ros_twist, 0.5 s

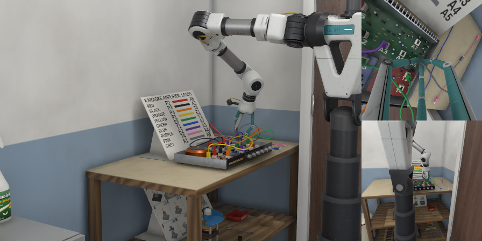R -113 -637 905, -13 -41 -90, -93 -26 25, 2, tips 0 -15 197, 3 2 199, -4 2 198. Base. Camera 1673 1065 1345, -64 -76 -15, -76 64 0

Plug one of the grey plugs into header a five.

twist: {linear: {x: 0.001, y: -0.001, z: -0.017}, angular: {x: 0.00, y: 0.00, z: 0.00}}
gripper: {position: 0.050}
thumb: {thumb_x: 0.000, thumb_y: 0.000, thumb_z: 0.000}
index: {index_x: 0.000, index_y: 0.000, index_z: 0.000}
middle: {middle_x: 0.002, middle_y: 0.000, middle_z: -0.002}
cmd_vel: {linear: {x: 0.000, y: 0.000}, angular: {z: 0.000}}
